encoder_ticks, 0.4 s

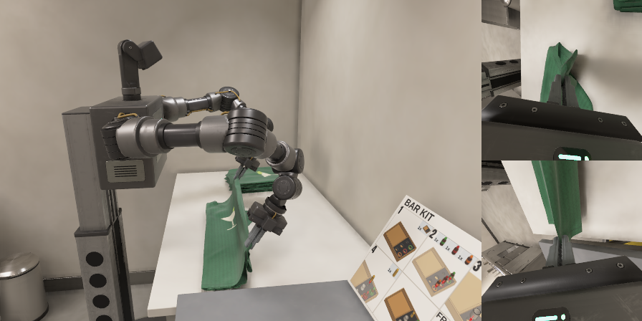R joints 100 32 -127 93 -78 35 -128, 424 -322 944, -54 0 -84, 84 1 -54, 4. L joints 99 29 -126 88 -79 36 52, 439 305 943, -54 0 -84, 84 1 -54, 5. Torso joints 783. Base. Camera 314 -1234 1470, 9 96 -27, 100 -10 -2
3191,2413,599,3101,1166,2445,587,4,3175,2379,618,3052,1149,2458,2637,5,783,0,0,2048

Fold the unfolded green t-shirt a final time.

3194,2412,599,3102,1163,2449,586,1,3175,2379,620,3049,1143,2460,2634,6,780,0,0,2048
